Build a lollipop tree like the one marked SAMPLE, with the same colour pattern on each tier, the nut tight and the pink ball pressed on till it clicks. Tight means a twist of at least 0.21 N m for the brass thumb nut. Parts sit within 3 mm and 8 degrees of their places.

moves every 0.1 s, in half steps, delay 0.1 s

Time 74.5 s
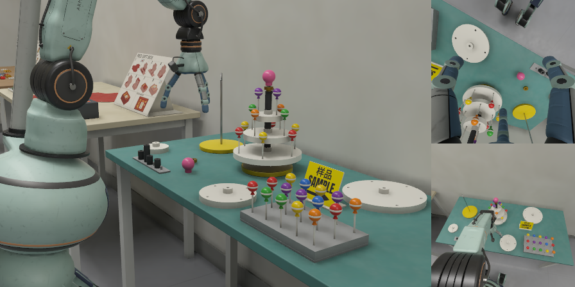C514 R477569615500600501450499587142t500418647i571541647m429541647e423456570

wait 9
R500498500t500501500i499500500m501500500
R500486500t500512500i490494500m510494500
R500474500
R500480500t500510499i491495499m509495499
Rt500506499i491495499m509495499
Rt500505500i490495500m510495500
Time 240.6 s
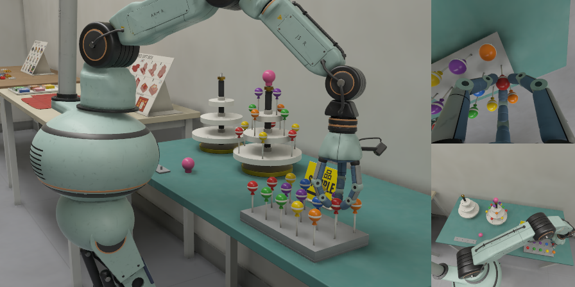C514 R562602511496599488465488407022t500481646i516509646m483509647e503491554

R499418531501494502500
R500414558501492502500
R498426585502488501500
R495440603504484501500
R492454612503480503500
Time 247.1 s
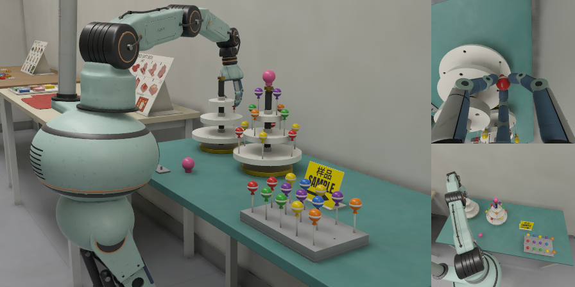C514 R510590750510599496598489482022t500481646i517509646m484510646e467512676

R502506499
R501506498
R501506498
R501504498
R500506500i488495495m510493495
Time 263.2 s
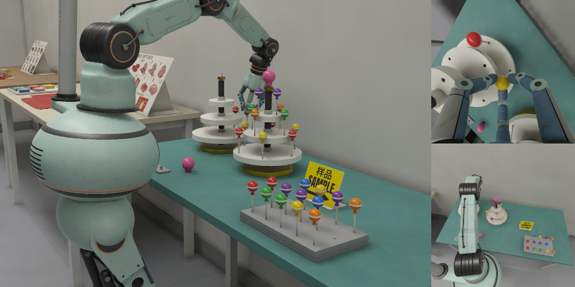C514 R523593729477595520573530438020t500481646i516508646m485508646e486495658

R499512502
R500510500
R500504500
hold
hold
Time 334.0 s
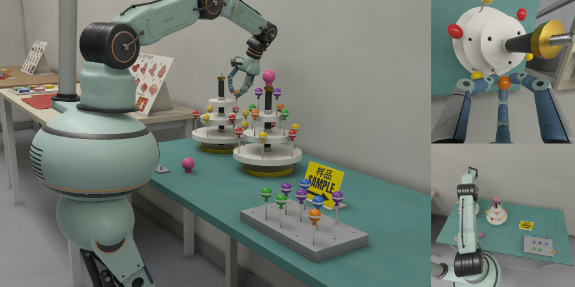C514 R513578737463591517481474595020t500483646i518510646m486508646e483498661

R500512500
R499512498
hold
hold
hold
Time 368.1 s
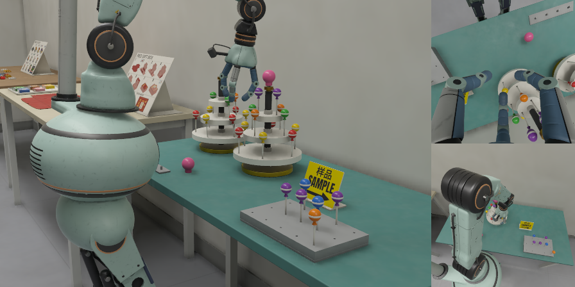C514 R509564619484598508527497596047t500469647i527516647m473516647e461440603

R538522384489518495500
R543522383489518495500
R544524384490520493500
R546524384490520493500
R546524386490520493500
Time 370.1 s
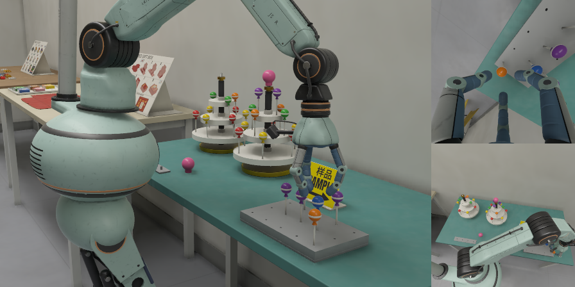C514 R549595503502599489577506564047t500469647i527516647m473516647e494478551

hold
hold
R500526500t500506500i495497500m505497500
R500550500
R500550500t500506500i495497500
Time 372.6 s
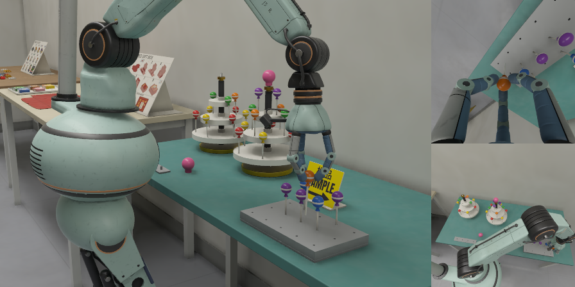C514 R545587514503599487573506568022t500482646i517509647m483510646e491470557

R464462608501474502500
R464468610501470502500
R463470612502468501500
R463472612502468501500
R463476612501468502500
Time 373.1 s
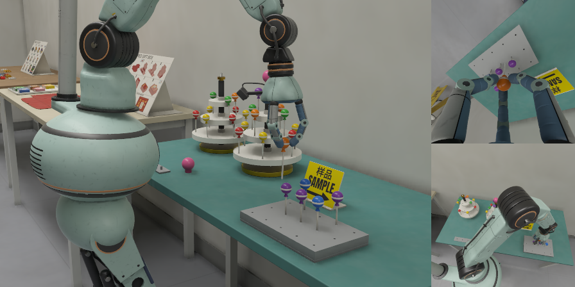C514 R534577544507599489552506585022t500482646i517509646m483510646e480452575

R464478615501468502500
R464478615502468501500
R463478612502468501500
R464482608501468502500
R468484601501470502500
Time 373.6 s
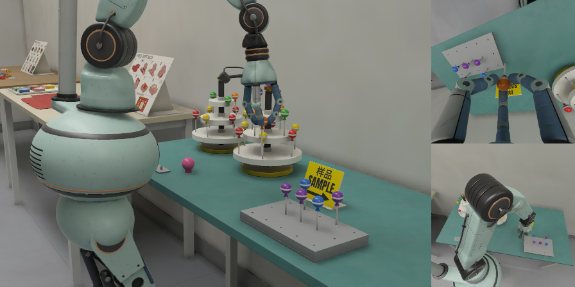C514 R524571575509599490524507597022t500482646i517509646m483510646e466442591

R474486588502474501500
R477490570504480501500
R486494540
R498498514502496501500
hold
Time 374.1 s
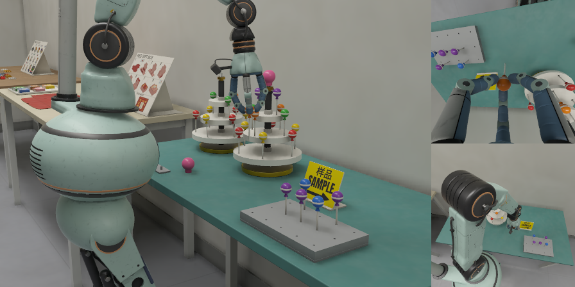C514 R517568593510599493507507600022t500482646i516509646m483510646e457439598

hold
R489496530502492501500
R479490565502482501500
R472486588502476501500
R468484601502470501500
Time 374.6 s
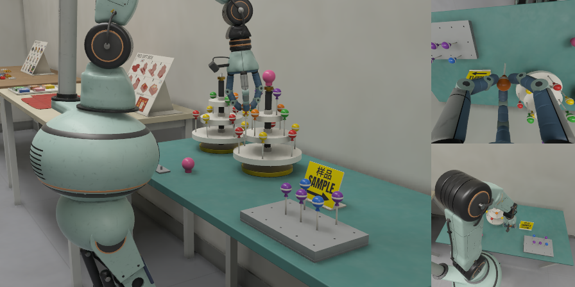C514 R515567602511599495497506600022t500482646i516509646m483510646e455438599

R465484613502468501500
R462484616504466501500
R461484620504464501500
R462484622504466501500
R465486621506466502500
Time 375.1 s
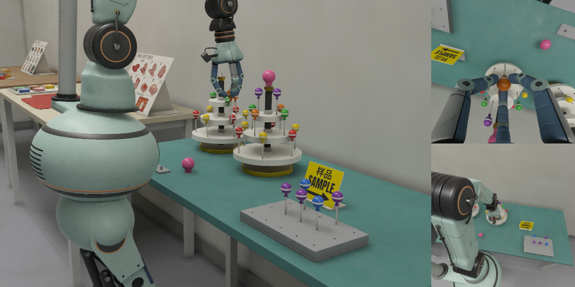C514 R504562633512599499466505594022t500482646i516509646m483510646e447436605

R466486623506464502500
R465488621504464501500
R466490623504464501500
R468492624506466502500
R468496624506466500500
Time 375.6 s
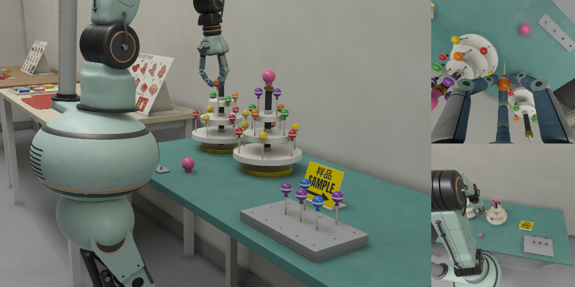C514 R494559667511599505437503578022t500483646i516509646m483510646e447438614

R470502623504466499500
R472508623504468501500
R474516624506472502500
R477526620506478500500
R484536606504484499500
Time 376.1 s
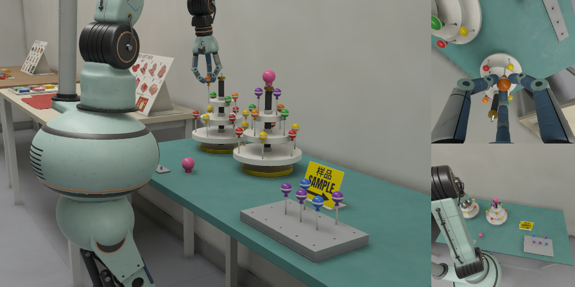C514 R486561700508599510418501557022t500483646i516509646m483510646e450444631

R489540588504490501500
R492538569504494501500
R494534548
R497520524
R500506508
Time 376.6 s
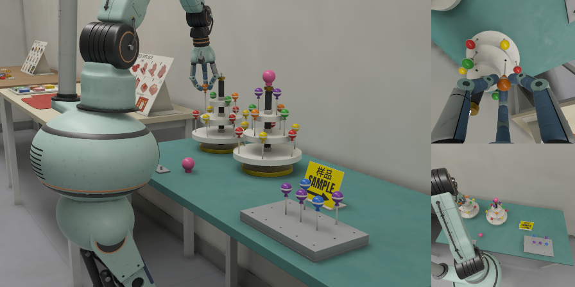C514 R483570719507599512414500551022t500483646i516509646m483510646e453455647

hold
hold
R501510496
R502518492
R502518494
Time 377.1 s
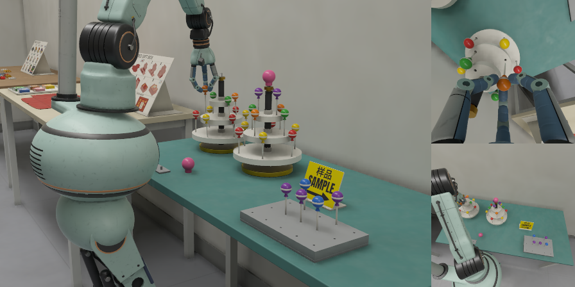C514 R483572719507599513414500551022t500483646i516509646m483510646e453456648

R501512498
R500506500
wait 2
R500500500
R500504500
R499508502
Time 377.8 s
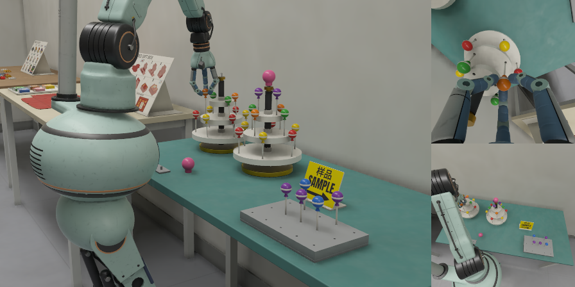C514 R483574719507599513414500551022t500483646i516509646m483510646e454457649

R499508502
R499506502
R499506502
R499506504
R501506502
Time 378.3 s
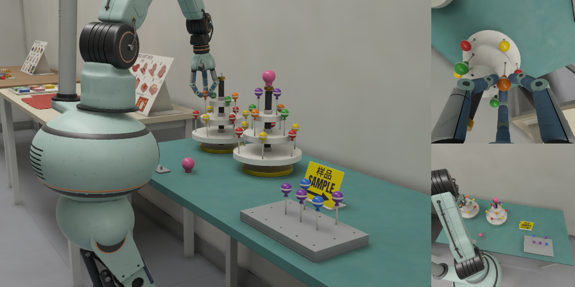C514 R483576719507599513414500551022t500483646i516509646m483510646e454458650

R501506502
R500508500t499507497i488495494m512494494
R499510498
R499510498
R501510498
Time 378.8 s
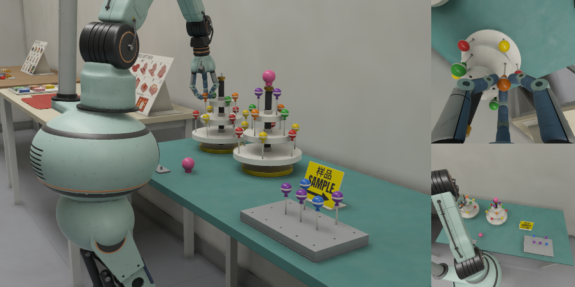C514 R483578719507599513414500551022t500482646i516510646m483510646e455459651

R500506500
R500502500
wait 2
Rt500504499i494497498m506497498
R500498500t500501500i499500500m501500500
Rt500498500i502501500m498501500
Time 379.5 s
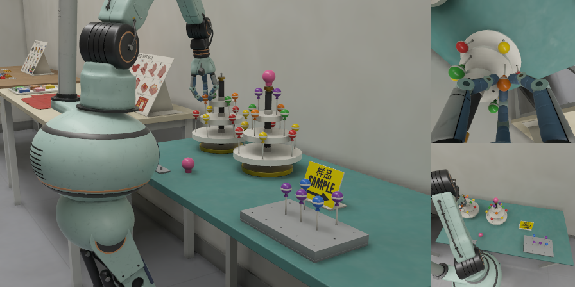C514 R483580719507599513414500551022t500482646i517510646m483510646e455460652

Rt500496499i503502499m497502499
Rt500495499i503502499m496502499
Rt500497500m497501500
Rt500497500
Rt500498501
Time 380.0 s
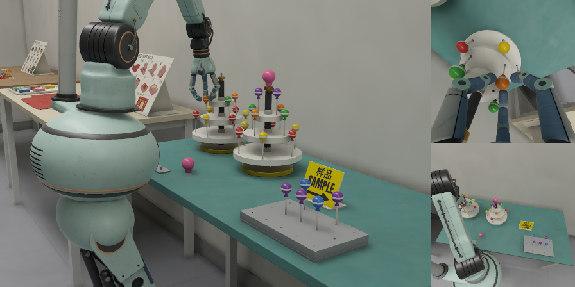C514 R483579719507599513414500551031t500477646i520512646m479512646e455460652

R500496500t500493500i506503500m495503500
R498478499
R499458496t500495500m496503500
R500440485
R503430468500504500500
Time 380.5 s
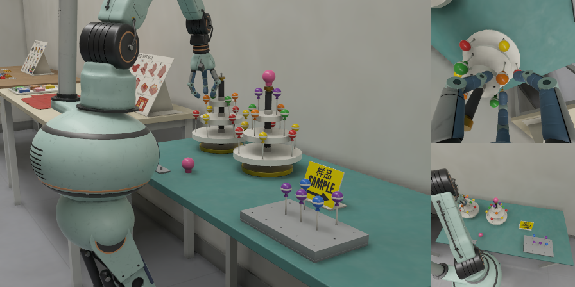C514 R483575719507599513414500551044t500470646i526515646m474515646e454457649

R513444433499512502500
R521466400498518506500
R526488385500526508500
R528502377498532508500
R530512377498536508500
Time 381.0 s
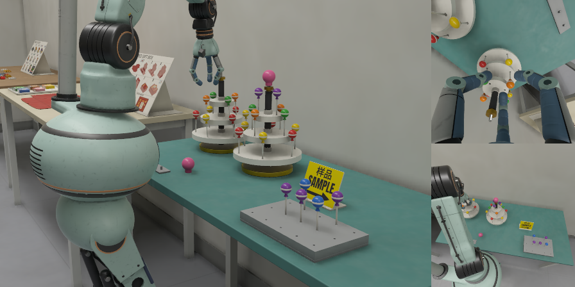C514 R487563698506599513422497562046t500469646i526515646m474515646e452446632

R529518379498538508500
R532522378498538508500
R532526378496538507500
R532528378495538509500
R533530380495538509500
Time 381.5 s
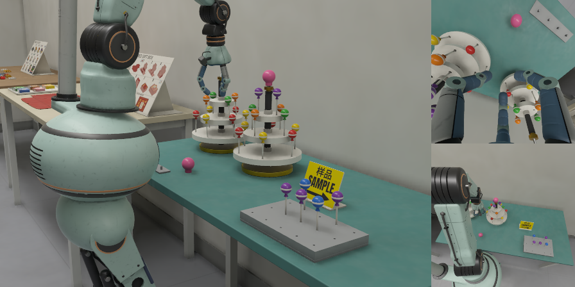C514 R495568665502599510449493586046t500469646i526515646m474515646e454441618

R533532380496538507500
R533532380496538507500
R534532379494540507500
R535530381494538507500
R535530379494538507500
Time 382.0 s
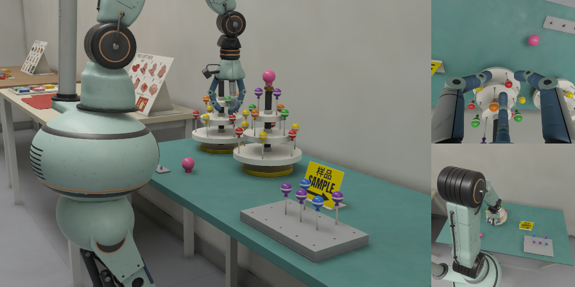C514 R504576632498600508484492598046t500469646i526515646m474515646e462442609

R537530380494538507500
R539528382493540504500
R539526380493540504500
R541526381492538506500
R545528382492540506500
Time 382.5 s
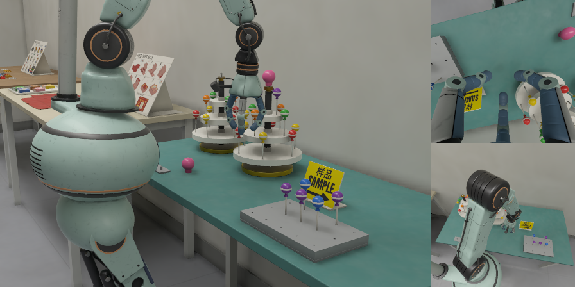C514 R515583599494600506521496598046t500469646i526515646m474515646e475447597

R549528383492540506500
R551526384492538506500
R553526384493534504500
R554526389493528504500
R548522400495520503500
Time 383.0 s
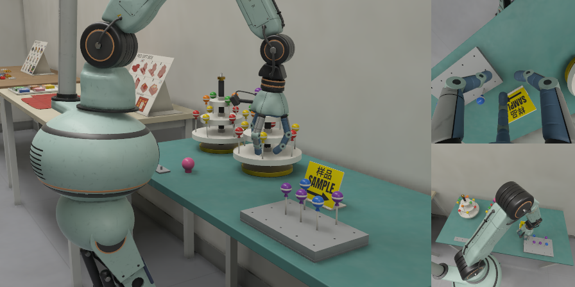C514 R528590568489599504554503584046t500469646i526515646m474515646e488457581

R542520412496514501500
R535516431496508501500
R527512450
R515506471498502499500
hold
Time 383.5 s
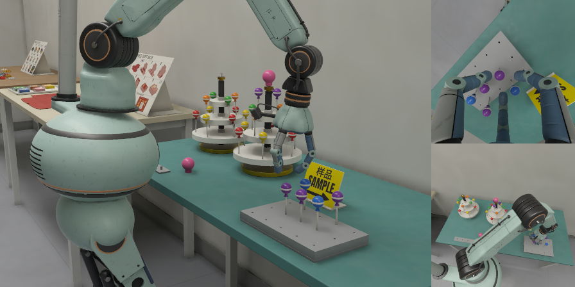C514 R539595546487599503564506577046t500469646i526515646m474515646e495468569

hold
hold
R500526500t500504500i497498500m504498500
R498550501499500498500
R498550501t500504500i497498500m504498500
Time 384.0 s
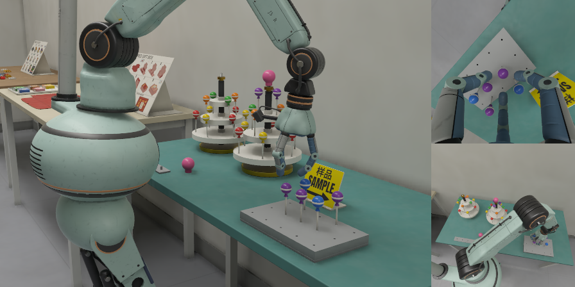C514 R539597545488599502564506577044t500470646i526515646m474515646e496470568

R500538500t500504500i497498500m504498500
R500524500t500504500i497498500m504498500
R500512500t500504500i497498500m504497500
R500506500t500504500i497498500m504497500
R500502500t500504500i497498500m504497500
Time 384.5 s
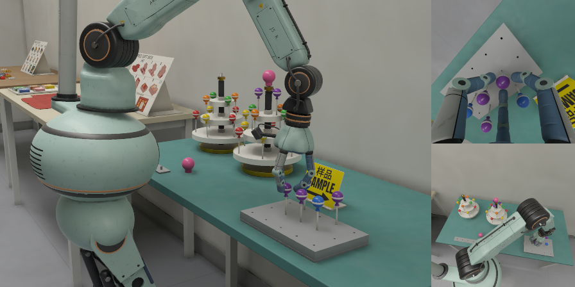C514 R539606545489599502564506576031t500477646i521512646m480512646e499475567

Rt500504500i497498500m504498500
Rt500504500i496498500m504498500
Rt500501500i499500500m501499500
Rt500503498i495497498m505497497
Rt500507496i491495495m510494494
